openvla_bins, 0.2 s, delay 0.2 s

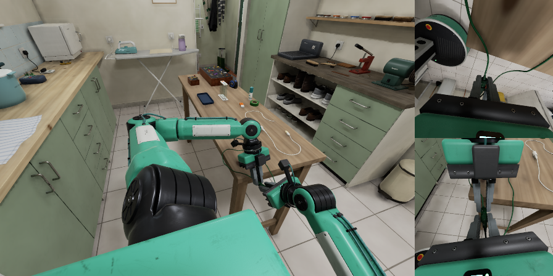R 210 178 641, -27 11 96, 85 -44 29, 17. L 193 163 674, 22 95 22, 88 -29 37, 13. Camera 566, 0 -80 -60

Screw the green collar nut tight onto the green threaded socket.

129 128 128 120 122 144 63 128 128 128 128 128 128 0
